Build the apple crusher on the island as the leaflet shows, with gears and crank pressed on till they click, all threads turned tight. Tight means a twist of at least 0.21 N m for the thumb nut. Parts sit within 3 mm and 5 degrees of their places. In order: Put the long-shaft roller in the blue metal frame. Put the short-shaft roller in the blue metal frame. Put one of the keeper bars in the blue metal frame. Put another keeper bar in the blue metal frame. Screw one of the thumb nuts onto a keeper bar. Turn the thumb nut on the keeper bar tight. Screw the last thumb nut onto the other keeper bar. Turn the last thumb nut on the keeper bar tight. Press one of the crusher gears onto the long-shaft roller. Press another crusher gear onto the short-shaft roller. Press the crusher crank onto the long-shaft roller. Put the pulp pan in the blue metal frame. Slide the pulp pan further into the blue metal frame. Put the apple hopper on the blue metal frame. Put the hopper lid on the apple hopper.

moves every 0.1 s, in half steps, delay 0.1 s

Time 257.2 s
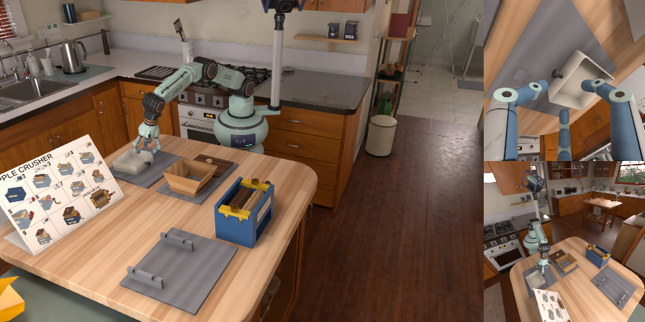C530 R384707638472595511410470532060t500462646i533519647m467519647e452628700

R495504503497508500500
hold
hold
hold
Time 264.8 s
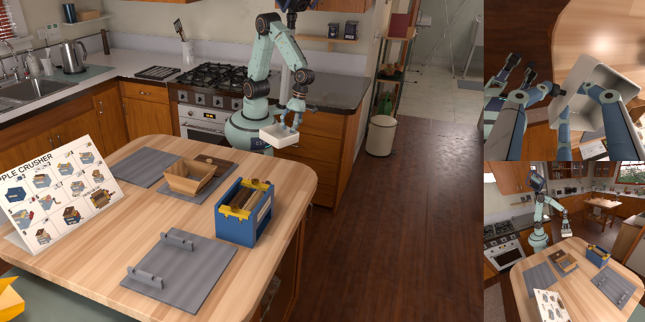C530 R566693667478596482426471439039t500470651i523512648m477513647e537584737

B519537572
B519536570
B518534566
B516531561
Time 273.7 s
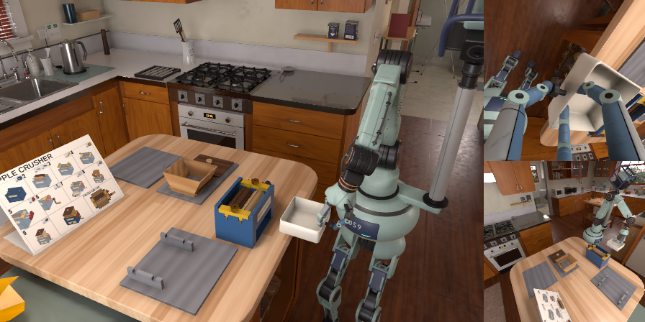C530 R568693491474596513414471542039t500470651i523512648m477513647e619584546

hold
hold
hold
hold
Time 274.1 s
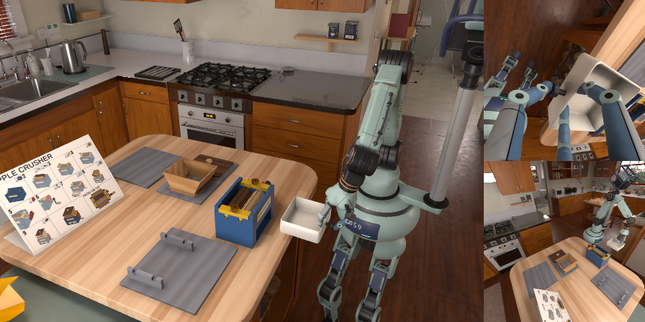C530 R568693491474596513414471542039t500470651i523512648m477513647e620584546

hold
R490518517
R476540536
R466562553499498498500
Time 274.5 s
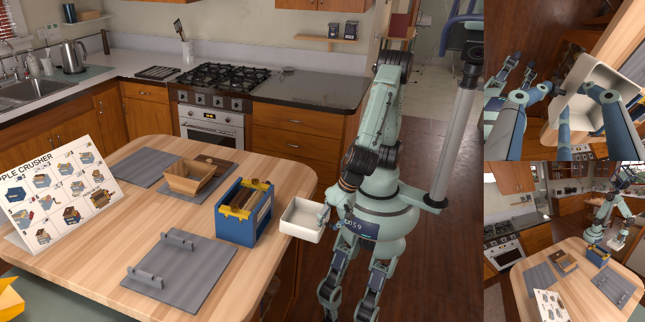C530 R567694492474596513414471542039t500470651i523512648m478513647e619584546

R462576564
R464582564498498501500
R472578554498498501500
R482562537
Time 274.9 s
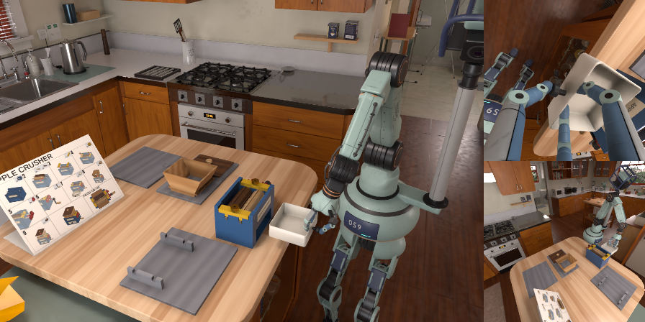C530 R560710504475596512413473541039t500470651i523512648m478513647e613586544

R491542519
R497520507501498502500
R500506503
hold
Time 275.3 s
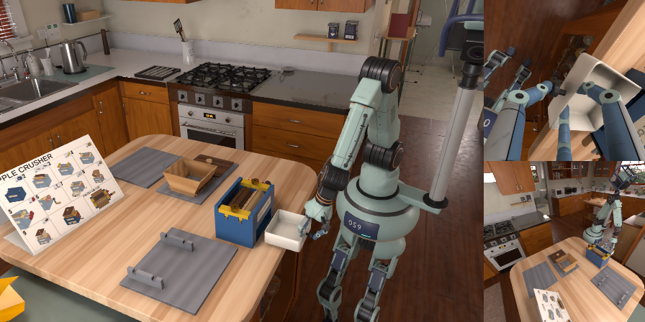C530 R557720510475596511412473540039t500470651i523512648m478513647e608589540

hold
hold
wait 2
R488500504500500500500
R476504507500502500500
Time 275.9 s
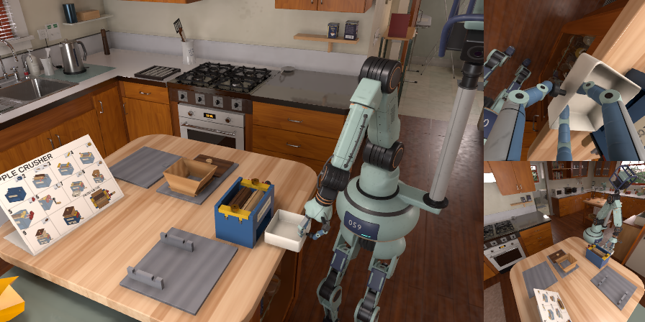C530 R556720510475596511412473540039t500470651i523512648m478513647e607589540

R474504508
R480502507500502500500
R489500505
hold
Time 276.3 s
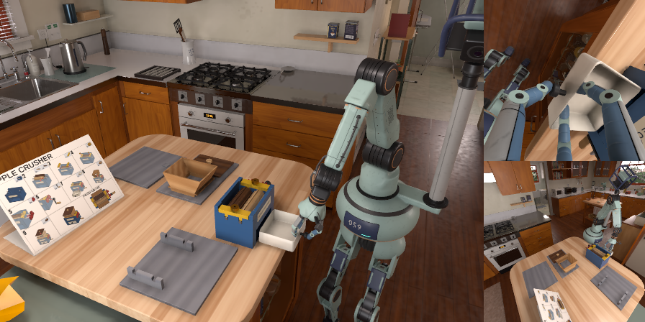C530 R552721512476597511413474541039t500470651i523512648m478513647e605590540

hold
hold
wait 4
R497500502502498499500
R493500505
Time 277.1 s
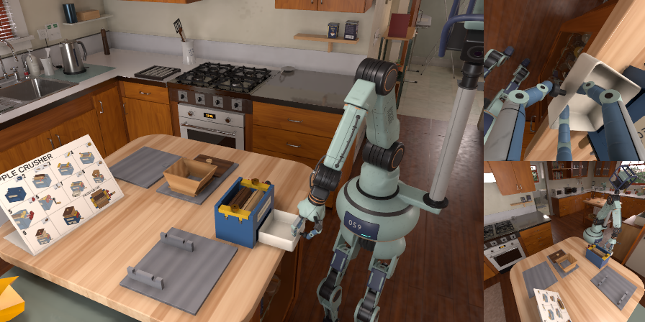C530 R552721512476597511413474541039t500470651i523512648m478513647e604590540

R491498504
R491498504
R491498504
R491498504
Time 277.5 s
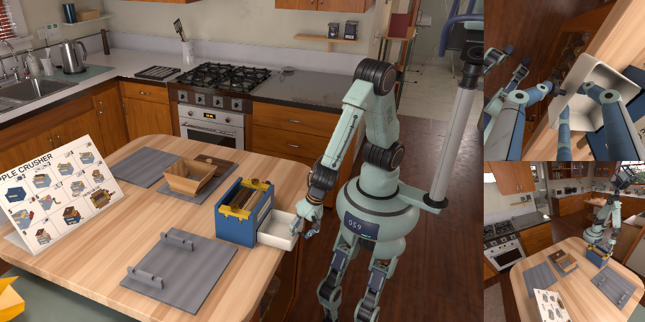C530 R550722513477597511412474540039t500470651i523512648m478513647e603590540

R491498504
R492498503
R492498503
R493498505
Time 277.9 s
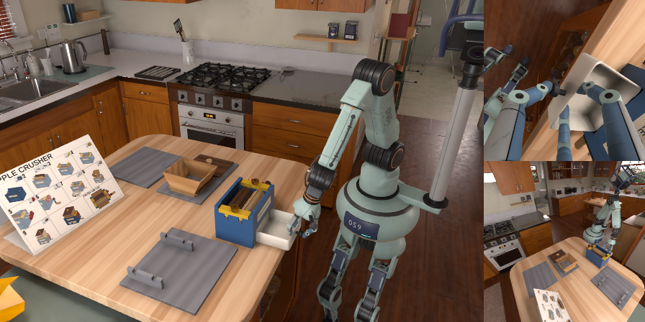C530 R548721513477597511412474540039t500470651i523512648m478513647e603590540

hold
hold
hold
R486500505
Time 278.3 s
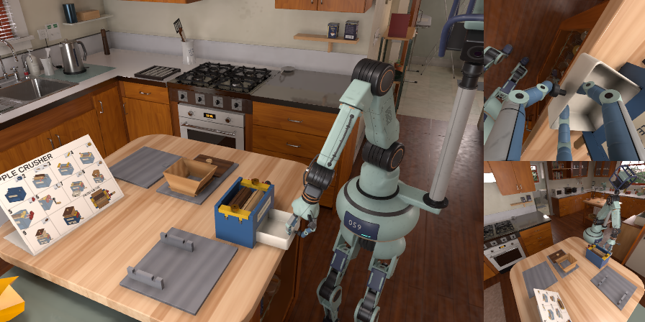C530 R548721514477597511412474540039t500470651i523512648m478513647e602590540

R472500512
R464500515
R465498517
R467498516
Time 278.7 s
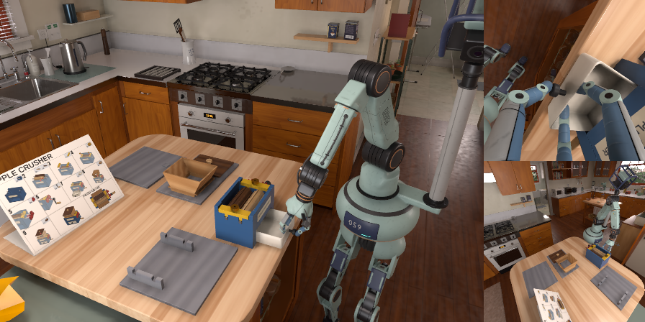C530 R542722516477597511412475540039t500470651i523512648m478513647e600591541

R466498514
R466500514
R467500516
R467500516
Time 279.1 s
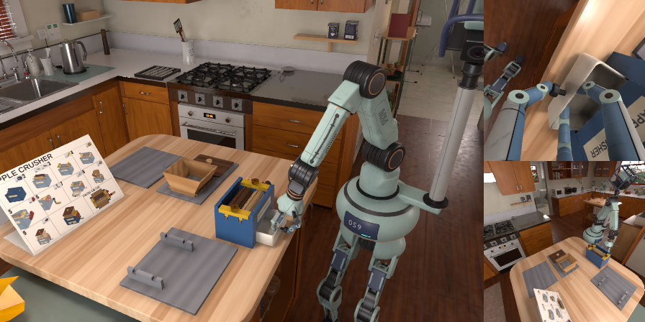C530 R535722520477597511412475540039t500470651i523512648m478513647e596593541

R469502515
R480502509
hold
hold
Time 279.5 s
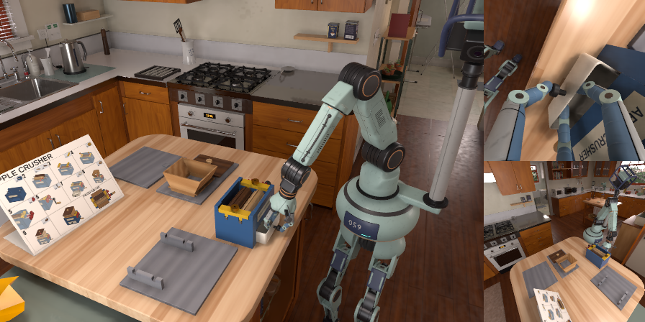C530 R529722522477597511412475541039t500470651i523512648m478513647e593594542

hold
R500500500500500500500t500505499i498500500m501499500
Rt500501500i500499500m501500500
R500498500t500498500i502501500m498501500
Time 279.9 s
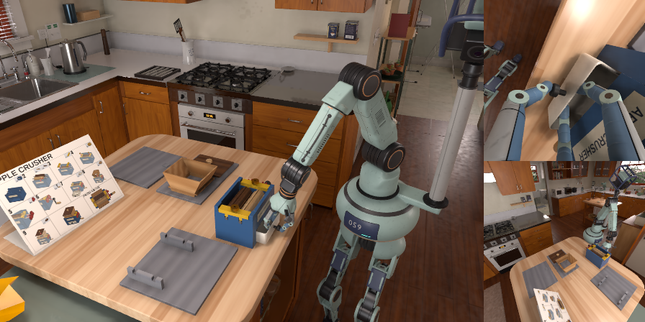C530 R529722522477597511412475541040t500469651i523513648m477514648e593594542

Rt500495499i504501499m496501499
Rt500490497i509504499m491504499
Rt500492496i510506499m489506499
Rt500498497i506504499m494504499
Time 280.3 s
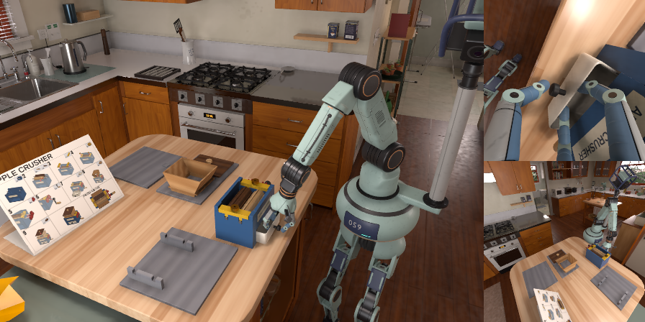C530 R529722522477597511412474541052t500462649i528515647m472516647e593594542

Rt500504499i500501500m500501500
Rt500505499m503499500
Ri497499500
R500492500m501499500
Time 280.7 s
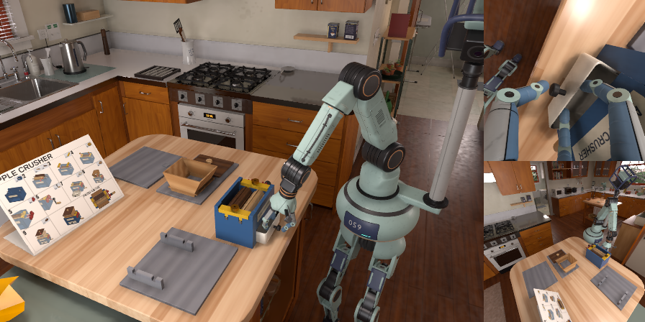C530 R529722522477597511412474540055t500465647i531518647m470518647e593594542

R502476499t500501500
R508470497503500505500
R519482492509500516500
R530498487512500524500
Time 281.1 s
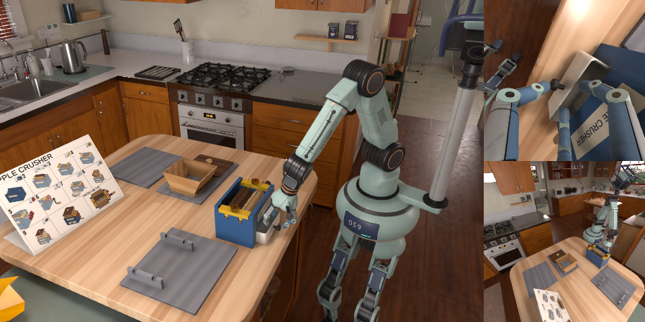C530 R530718522474596513413471540052t500466647i530517647m470517647e596592543

R533508484513500530500
R528518485512500528500
R519528489512500524500
R504532495508500519500
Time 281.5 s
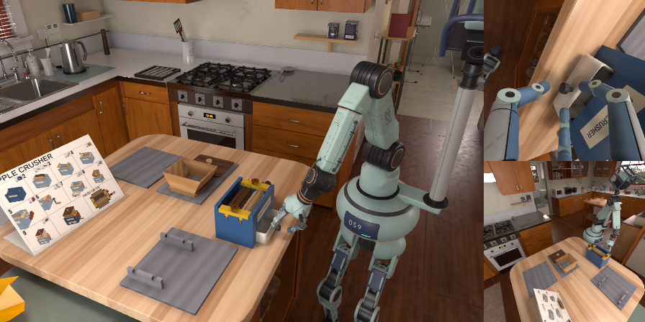C530 R536720519456587521421451536052t500466647i530517647m470517647e601592538

R491532501504500512500
R485524506502500506500
R482510510
R482502510501500502500
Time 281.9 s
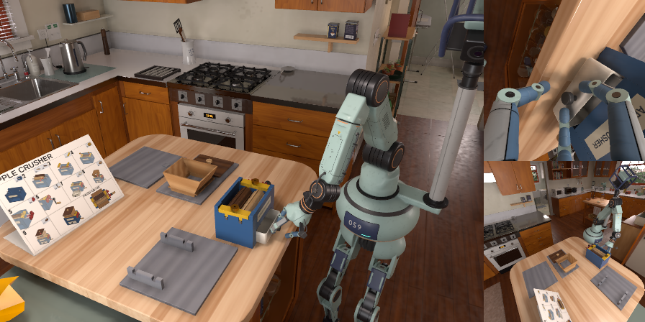C530 R534726520449583524425444534052t500466647i530517647m470517647e597596532

R480500509
R480500509
R481500508
R481500508
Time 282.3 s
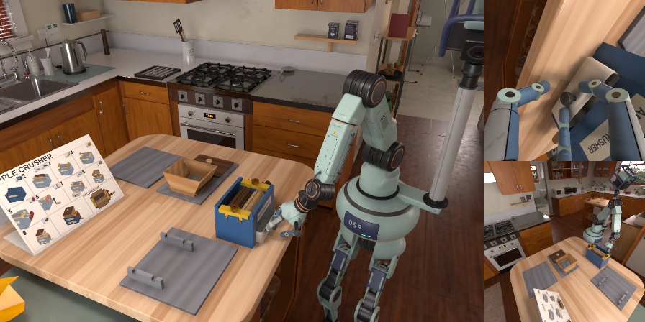C530 R530726522449582525425443534052t500466647i529517647m470517647e594597533

R481500508
R486500508
hold
Rm501500500
